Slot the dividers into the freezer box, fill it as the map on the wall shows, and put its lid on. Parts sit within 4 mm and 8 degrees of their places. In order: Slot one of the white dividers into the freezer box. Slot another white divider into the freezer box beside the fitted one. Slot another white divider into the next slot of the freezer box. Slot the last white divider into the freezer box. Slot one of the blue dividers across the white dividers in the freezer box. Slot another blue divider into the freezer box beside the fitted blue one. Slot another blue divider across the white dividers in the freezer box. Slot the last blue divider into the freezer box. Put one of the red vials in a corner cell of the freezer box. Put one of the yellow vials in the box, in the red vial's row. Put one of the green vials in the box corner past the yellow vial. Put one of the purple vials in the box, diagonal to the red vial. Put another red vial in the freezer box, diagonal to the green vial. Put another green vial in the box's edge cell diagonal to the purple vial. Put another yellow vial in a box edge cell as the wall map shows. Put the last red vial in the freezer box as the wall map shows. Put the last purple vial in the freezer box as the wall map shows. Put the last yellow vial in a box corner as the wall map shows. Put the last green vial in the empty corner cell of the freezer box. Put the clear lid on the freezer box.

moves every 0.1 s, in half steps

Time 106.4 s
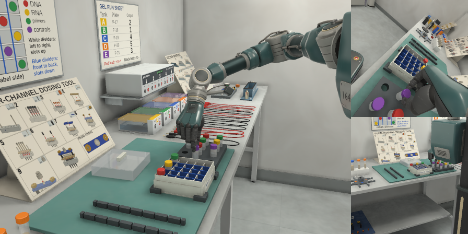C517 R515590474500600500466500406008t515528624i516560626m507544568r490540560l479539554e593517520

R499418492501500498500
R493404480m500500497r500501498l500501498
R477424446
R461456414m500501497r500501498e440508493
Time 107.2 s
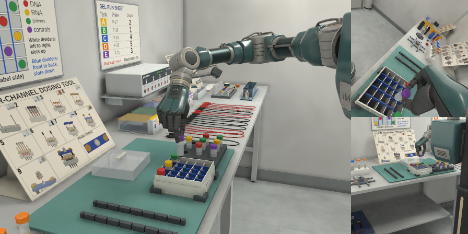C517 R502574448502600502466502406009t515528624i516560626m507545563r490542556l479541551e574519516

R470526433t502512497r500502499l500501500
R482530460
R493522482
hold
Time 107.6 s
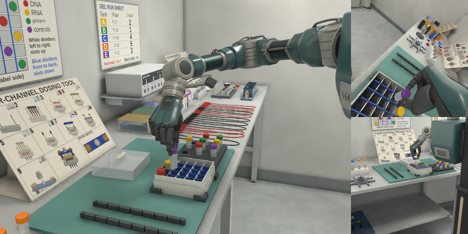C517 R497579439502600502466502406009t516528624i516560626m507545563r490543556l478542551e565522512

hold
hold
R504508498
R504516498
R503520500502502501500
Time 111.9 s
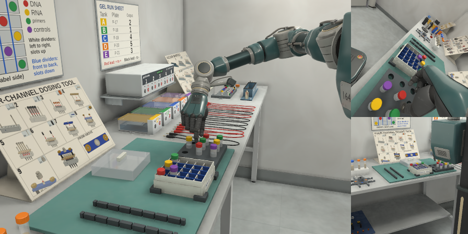C517 R519587485501600500466500406026t515519624i515575625m507543574r490540566l479539559e600514521

R502506497t500505500i500496500
R502516497t500505500i500496500
R502524497t500505500i500496500
R502526497t500504500i500496500
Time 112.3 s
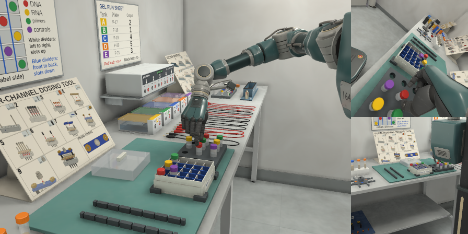C517 R519591485501600500466500406018t515524624i515571625m507543574r490540566l479539559e599515521

R501522498t500504500i500496500
R501514498t500504500i500496500
R501506498t500504500i500496500
Rt500504500i500496500
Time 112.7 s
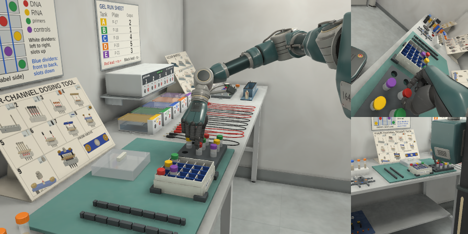C517 R519594485501600500466500406011t516529624i515566625m507543574r490540566l479539559e598516520

Rt500504500i500496500
Rt499504500i500495500
Rt500502499i500497499
Rt500507498i501494498m500500498r500500498l500500499
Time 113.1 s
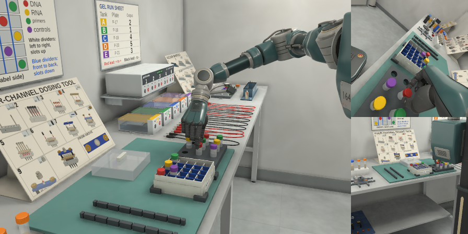C517 R519594485501600500466500406009t515530625i515564625m507543574r490540566l479539559e598516520

Rt501511496i501490496m500500497r500500497l501500497
hold
R502494497t501511497i501490497m500500497r500500497
R502474497m500500497r500500497l501501498
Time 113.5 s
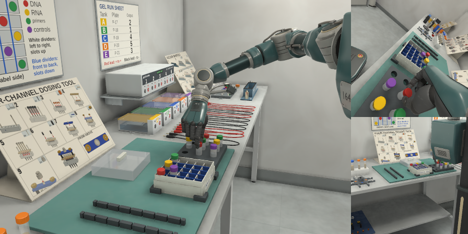C517 R519593485501600500466500406007t515531624i515563625m507544571r490540562l479539556e598515520

R501450496m500500497l500500498
R500422493m500500497r500500497l500500498
R496408482499500502500m500500497l500500498
R480422453m500500497r500501497l500501498
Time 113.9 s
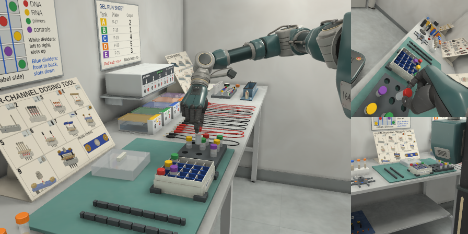C517 R518577483500600500466500406007t515531624i515563625m507544567r490540559l479540553e601513521

R464452421
R452480400500500500500m500500497l500501498e435518497
R448494395499500502500r499501498e426516493
R452508400
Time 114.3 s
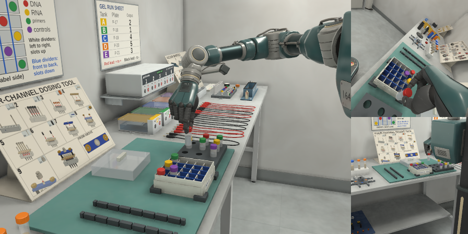C517 R509573466500600500466499406007t515531624i515563625m507544564r490541557l478541551e589516520

R461518412m499501499r500501499l500501499
R475528437499500502500
R486530462r500502499
R495520484
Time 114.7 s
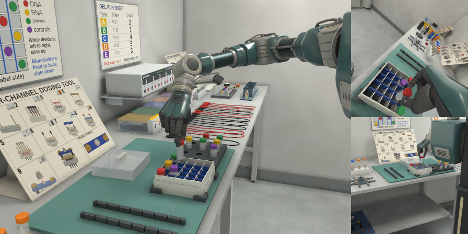C517 R503579452499600499466499406008t515531624i515563625m506545563r490543556l478542551e578520517

hold
hold
hold
R502506497
R502516497
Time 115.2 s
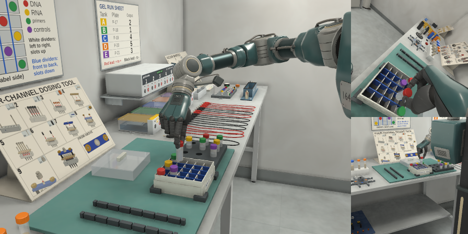C517 R502579451499600499466499406008t515531624i515563625m506545563r490543555l478542550e578520517

R503520500501502498500
R503520500
R501520498
R502524497
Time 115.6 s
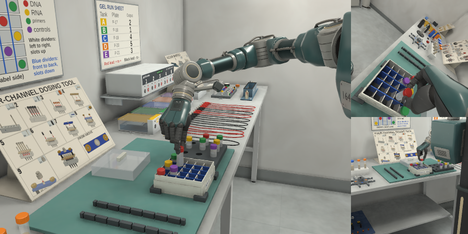C517 R503584452499600499465499406008t515531624i515563625m506545563r490543555l478542550e577522516

R502528497
R502532497
R500528497
R501522498
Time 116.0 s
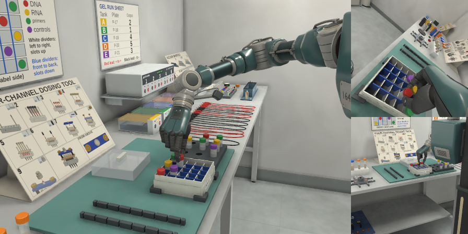C517 R503590451500600499465499406008t515531624i515563625m506545563r490543555l478542550e576524516

R501512498
hold
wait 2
R501500498t501505499i501495499
Rt499500500i500499500
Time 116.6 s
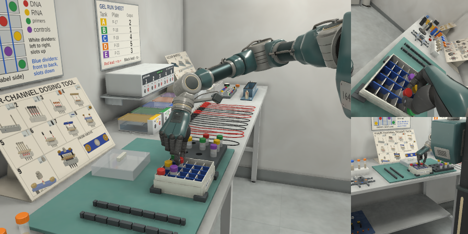C517 R502592452499600499465499406008t515531624i515564625m506545563r490543555l478542550e576524516

Rt500499500i500501500
R502500497t500498500i500502500
Rt500498500i500502500
Rt500498500i500503500
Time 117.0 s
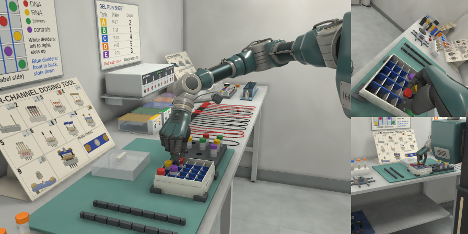C517 R502593451499600499465499406012t515529624i515566625m506545563r490543555l478542550e576524516

Rt500495500i500504500m500499504r500498504l500499503
Rt500495500m500498507
Rm500498508r500498507l501498506
R501494498t500497500i500502500m500500506r500500504l500499503
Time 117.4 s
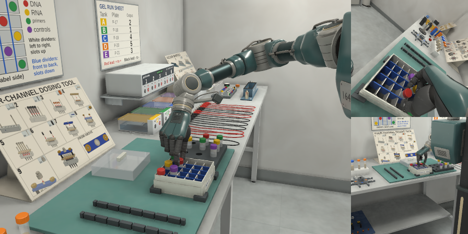C517 R502593451499600499465499406017t515524624i515570625m506542570r490541561l478540555e576524516

R503474500t500494500i500505500m500501504r500500503
R505452506m500500502r500500502l500500502
R520446534m500500502r500500502
R533454566r500500502
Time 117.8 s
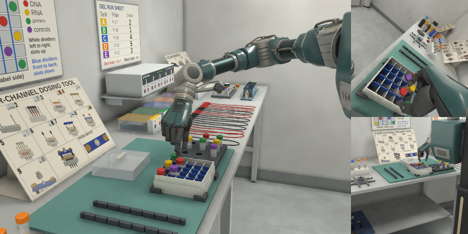C517 R505584456499600499465499406025t515518624i515575625m506543573r490541564l478540558e580522517

R547474592m500501501r500500502l501500502
R550490601
R552498605501500498500r500499501
R550500604
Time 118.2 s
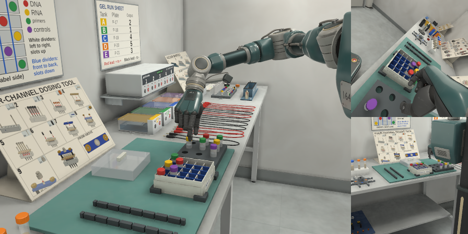C517 R514582478500600499465499406026t515518624i515575625m506544574r490541566l479540559e595516520

R548506600
R544512589
R532520565
R520526540
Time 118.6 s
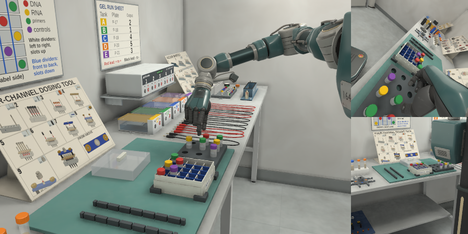C517 R522585494500600499465499406026t515518624i515575625m506544574r490540566l479540559e604511521

R510518517503498500500
hold
hold
hold
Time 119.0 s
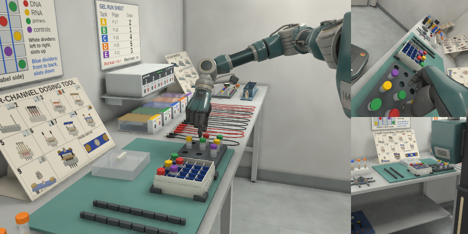C517 R522587496500600500466500406026t515518624i515575625m506544574r490540566l479540559e604511521

R502500497
hold
R502504497t501505500i500496500
R501512498
R500520497t500505500i500496500
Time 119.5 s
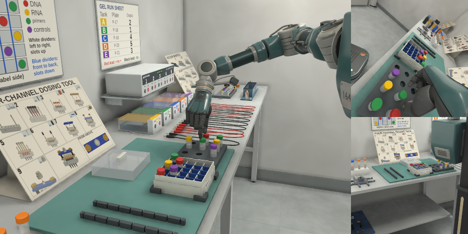C517 R523589496500600500466500406021t515522624i515572625m506544574r490540566l479540559e604512521

R500526497498502499500t500504500i500496500
R502524497t500504500i500496500
R504518498500500500500t500504500i500496500
R502510497t500504500i500496500
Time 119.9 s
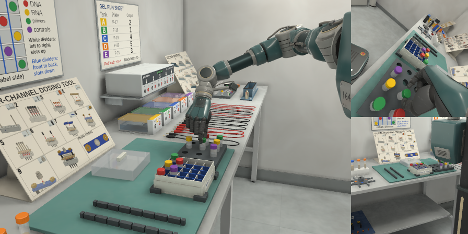C517 R523593496500600499466500406015t515526624i516568625m506544574r490540566l479540559e602513521

Rt500504500i500496500
Rt500504500i500496500
Rt500504500i500496500
Rt500504500i500495500
Rt500503499i500497499
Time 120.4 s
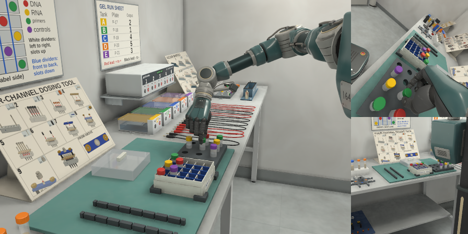C517 R522593495500600500466500406009t515530625i516564626m506544574r490540566l479540559e602513521

R501498498t500507498i500493498m500500498r500500498l500500499
Rt501511496i502489496m500500497r500500497l500500497
Rm500500497
R502484497t501512497i502489497m500500497r500500497
